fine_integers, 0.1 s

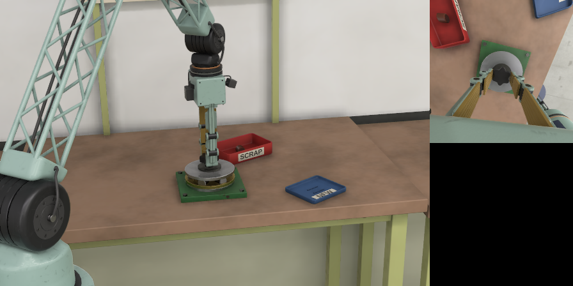R 762 17 104, 0 0 -100, -72 -69 1, 53. Base. Camera -859 -988 871, 80 48 -36, 51 -86 -3
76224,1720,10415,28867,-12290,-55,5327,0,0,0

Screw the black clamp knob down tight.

76218,1718,10415,28375,-13385,-51,7431,-4,-2,-1
